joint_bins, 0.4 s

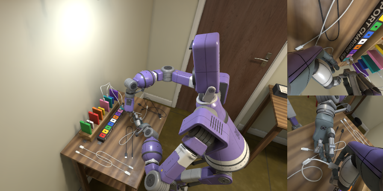R joints 107 22 -84 80 93 -78 -50, 520 -25 121, 9 -31 -95, -26 91 -32, 3, tips 18 34 106, 18 59 108, 7 45 63, -10 44 56. L joints 54 43 -66 121 -8 -31 -122, 483 -12 119, 73 -62 29, -16 26 95, 18, tips 15 -31 123, 24 -64 125, 6 -64 125, -10 -40 66. Torso joints 399. Base. Camera 176 765 1049, 24 -71 -66, -92 -38 8

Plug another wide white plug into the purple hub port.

128 128 128 128 128 128 128 0 128 128 128 128 128 128 128 128 128 128 128 128 139 118 125 118 131 125 125 39 128 125 128 128 131 128 128 131 129 128 128 128 128 128 128 128
